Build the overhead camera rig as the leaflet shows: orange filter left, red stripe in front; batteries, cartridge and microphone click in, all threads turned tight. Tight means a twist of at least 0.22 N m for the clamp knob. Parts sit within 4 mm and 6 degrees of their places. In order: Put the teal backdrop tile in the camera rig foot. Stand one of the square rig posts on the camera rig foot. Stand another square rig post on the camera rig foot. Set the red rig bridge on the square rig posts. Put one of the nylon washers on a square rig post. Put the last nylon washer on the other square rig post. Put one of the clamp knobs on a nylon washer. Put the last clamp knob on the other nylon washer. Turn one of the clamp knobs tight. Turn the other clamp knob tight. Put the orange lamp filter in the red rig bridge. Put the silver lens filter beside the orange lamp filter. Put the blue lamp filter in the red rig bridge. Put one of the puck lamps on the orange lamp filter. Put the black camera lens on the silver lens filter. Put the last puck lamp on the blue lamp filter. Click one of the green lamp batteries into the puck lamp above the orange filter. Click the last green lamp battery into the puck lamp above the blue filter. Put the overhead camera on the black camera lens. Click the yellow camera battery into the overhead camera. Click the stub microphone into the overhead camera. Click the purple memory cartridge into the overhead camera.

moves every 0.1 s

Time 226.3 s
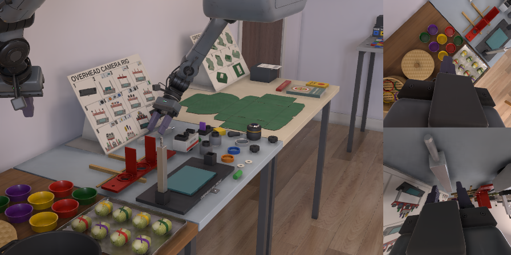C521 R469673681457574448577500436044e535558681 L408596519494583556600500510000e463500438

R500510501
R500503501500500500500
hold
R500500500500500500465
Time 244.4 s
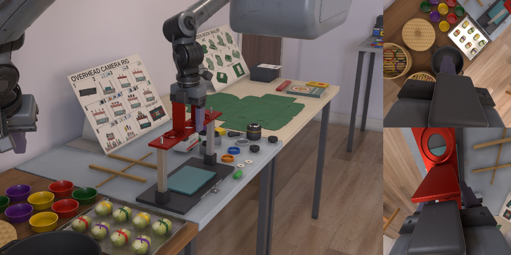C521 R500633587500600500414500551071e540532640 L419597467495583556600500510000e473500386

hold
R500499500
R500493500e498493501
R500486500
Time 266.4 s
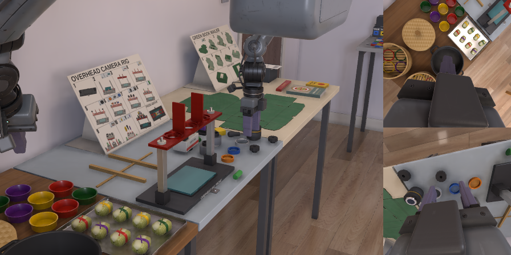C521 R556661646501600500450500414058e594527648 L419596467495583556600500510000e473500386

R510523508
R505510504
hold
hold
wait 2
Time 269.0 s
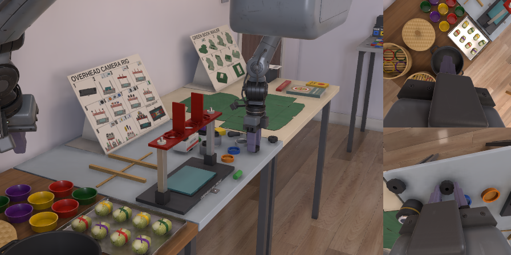C521 R558676649500600500450500413032e587537646 L419596467495583556600500510000e473500386

R498488498
R495476493499500500500
R490469482496499500500
R483466468493498500500
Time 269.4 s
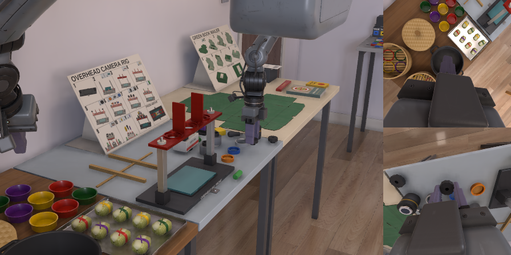C521 R555665643500600496451497413032e591531647 L419597467495583556600500510000e473500386

R479463458493498499500
R479462454492499498500e498485504
R480463453492500497500e493488504
R480463452493501496500
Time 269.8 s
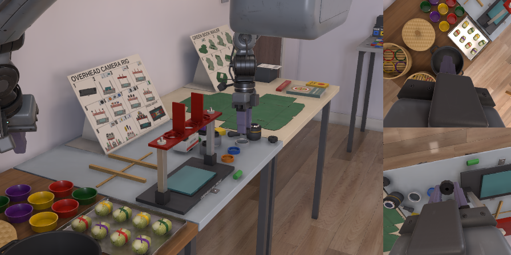C521 R545648623503599485452488413032e591525649 L419597467495583556600500510000e473500386

R480464450494502495500
R479466450494502495500
R479467451494503495500
R479468450495503494500
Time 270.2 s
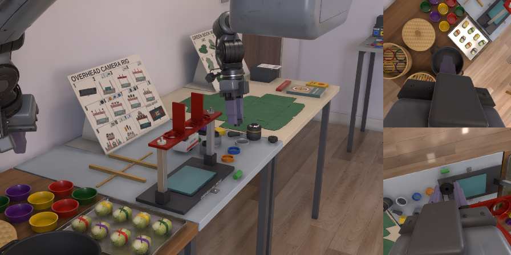C521 R535633601509597477447485416032e583524650 L419596467495583556600500510000e473500386

R478470450496503494500
R476471449497503495500e450502496
R474472449498503495500
R472475451499503496500
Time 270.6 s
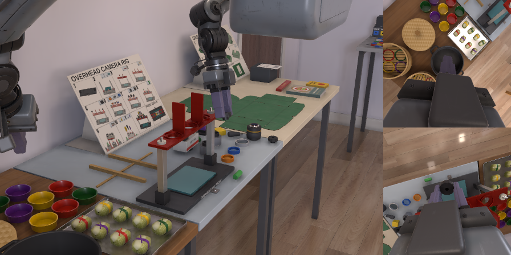C521 R524620579515595473443486419032e561526649 L419596467495583556600500510000e473500386

R468478452500503497500
R464481454502502498500
R456487457505500501500e432497466
R451494463508498504500e430485458
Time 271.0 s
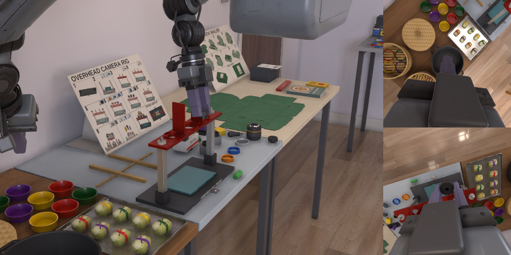C521 R509614561516596476441490420032e533526638 L419597467495583556600500510000e473500386

R447503474511496508500e438483454
R445511485514495511500e450490454
R454513493512495511500e465493462
R466511498509495509500e475488470
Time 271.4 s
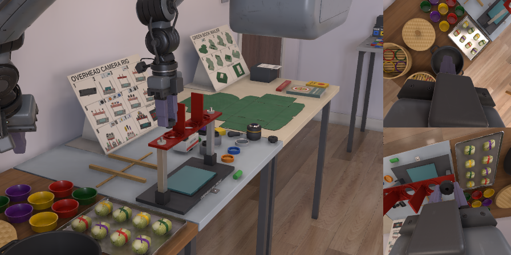C521 R484617553503600497448499414032e510521619 L419596467495583556600500510000e473500386

R482506502505497505500e487490484
R494502501502499502500e496494496
Re500500500
hold
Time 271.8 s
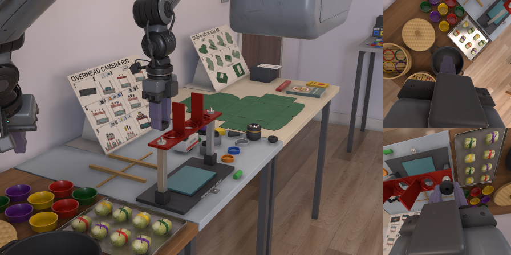C521 R482618554500600500450500413032e507518615 L419596467495583556600500510000e473500386

hold
R500506502499500499500
R499512503498500497500
R499512502
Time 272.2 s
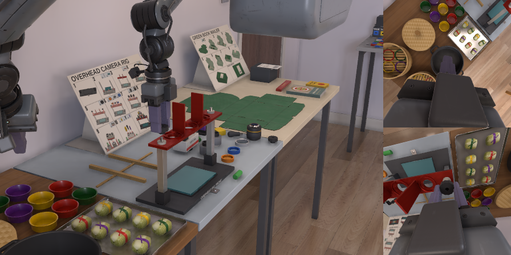C521 R481622555503600498450500413032e507520615 L419597467495583556600500510000e473500386

R499509501499500499500
R500508500
R500506500
R500505500
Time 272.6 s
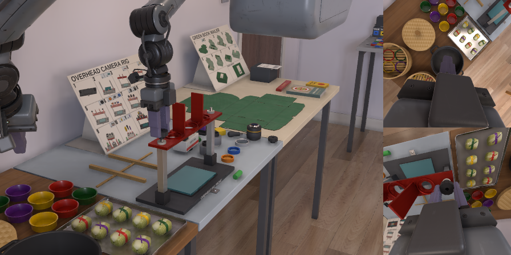C521 R481625555503600498450500413032e507522615 L419596467495583556600500510000e473500386

R500505500
R500503500
hold
hold
R500500499500500500518
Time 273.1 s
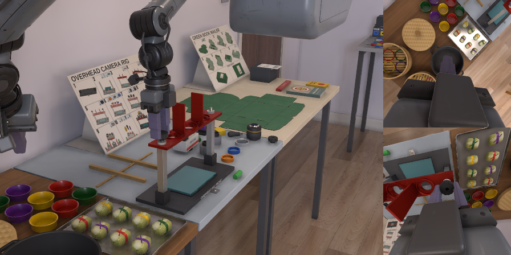C521 R481626555503600498450500413032e507523615 L419596467495583556600500510000e473500386

hold
hold
hold
hold
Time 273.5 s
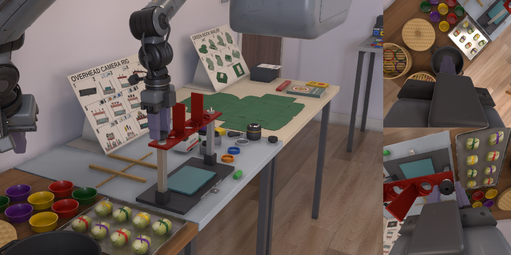C521 R481626555503600498450500413046e507523614 L419596467495583556600500510000e473500386

hold
R500495501
R501486500
R502478502500499499508
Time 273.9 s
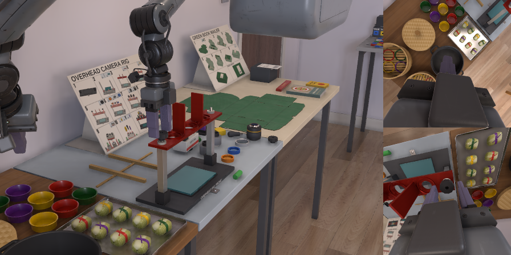C521 R481623555503600498450500413050e507521615 L419596467495583556600500510000e473500386

R504472506500497498500
R508464512500495498500e504468511
R516456521501494497500e509452515 Le500500500
R524456532502493496500e518451521
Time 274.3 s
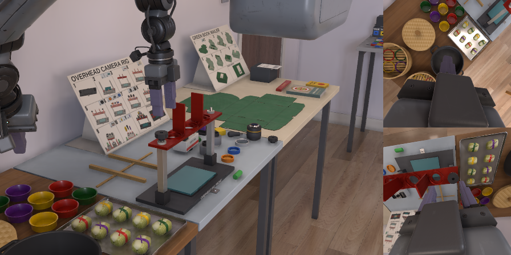C521 R484610558505600498455501411058e510507620 L419597467495583556600500510000e473500386

R531465541502493497500e529454528
R536477547502495498500e538468533
R539488551502496498500e545483536
R539499552501496499500e551494536
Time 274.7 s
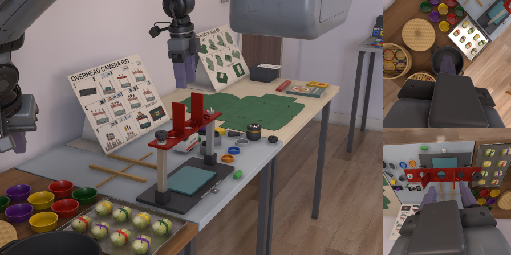C521 R499596577509600502463505407058e527493634 L419596467495583556600500510000e473500386

R539507551501497500500e556503535
R539513551501498500500e560512532
R539517550501498500500e564517527
R538520548501498501500e567517521
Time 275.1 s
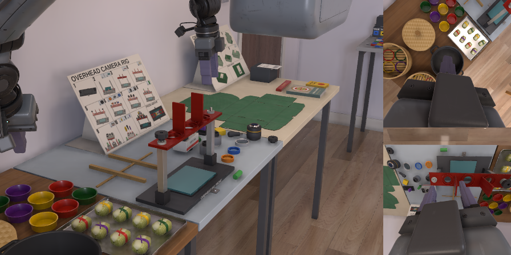C521 R518601602508600504468506406058e554497648 L419596467495583556600500510000e473500386

R537524546e570523515
R536527546501499501500e571528508
R536530544501499502500e570528500 Le500500499
R535532544501499502500e566524493
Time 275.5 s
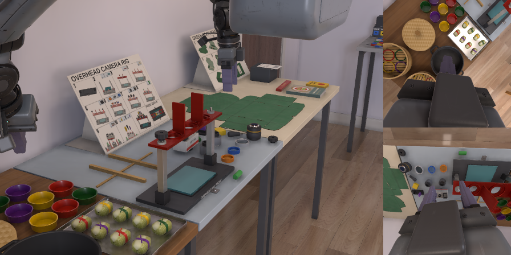C521 R535613622506600504469506405058e586508651 L419596467495583556600500510000e474500386

R535534543500498501500e556519489
R534536542500498501500
R534538540500499502500
R533539539500499502500
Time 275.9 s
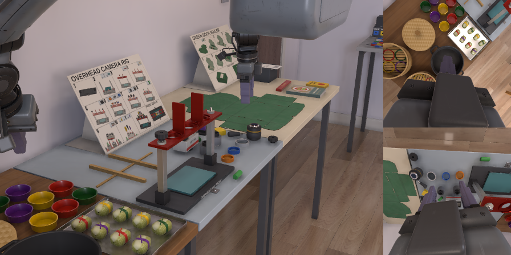C521 R549627638505600504471506405058e605514646 L419596467495583556600500510000e474500386

R532540538499499502500
R531542536499499502500
R530544535499499502500
R529545532499498502500e488517502
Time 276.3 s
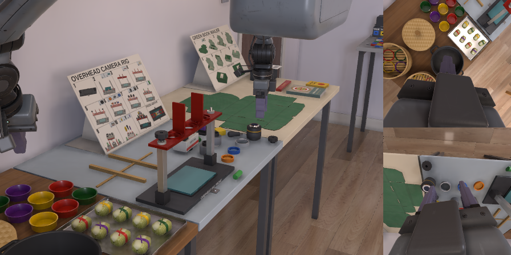C521 R566648657502600502472503404058e606517646 L419596467495583556600500510000e474500386

R528545531498498502500e484523502
R526540526e483524501
R518531521499499501500e484521500
R511520513e490515499
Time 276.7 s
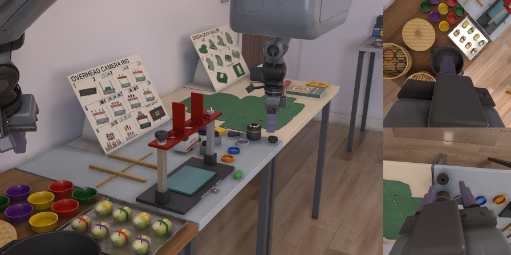C521 R577666668500600500474500403058e599527646 L419596467495583556600500510000e474501386

R505508505e497506499
Re499500500
hold
R499500500
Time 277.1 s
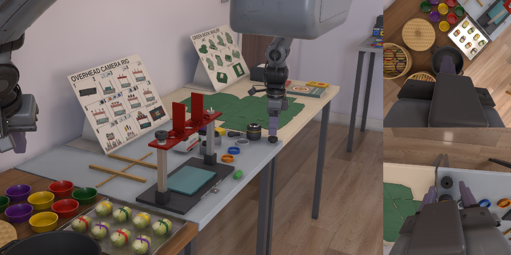C521 R579668670500600500474500403058e597528646 L419596467495583556600500510000e474500386

R500505500
R500513500
R501518499500500501500
R500518499
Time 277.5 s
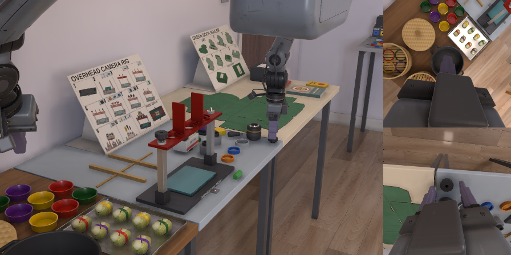C521 R578673669500600500474500403058e595533646 L419596467495583556600500510000e474500386

R501513500
R499506500
hold
hold
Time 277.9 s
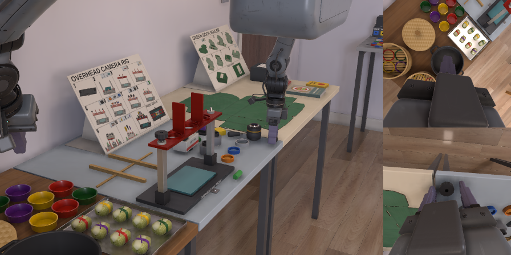C521 R579676669499600500474500403058e593536645 L419596467495583556600500510000e474500386

R501500500500500500464
hold
hold
hold
hold
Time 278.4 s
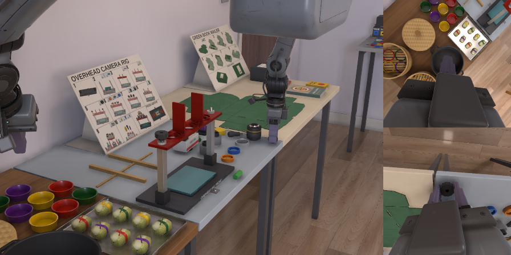C521 R579676670499600500474500403032e593536645 L419596467495583556600500510000e474500386

hold
hold
hold
R498489499 L508502511498498502540
R495476496500499500500 L517504523495496503540
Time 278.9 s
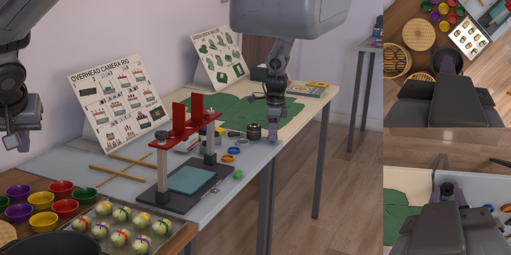C521 R578673669499600500475500403031e594534646 L421597470492584554599502512000e474500386

R487467489498495500500 L527506535491496502540
R476463480495490500500 L534507543488497501540
R469460475495487500500 L537507547486498500540
R468457473496485500500 L537507548486498499530
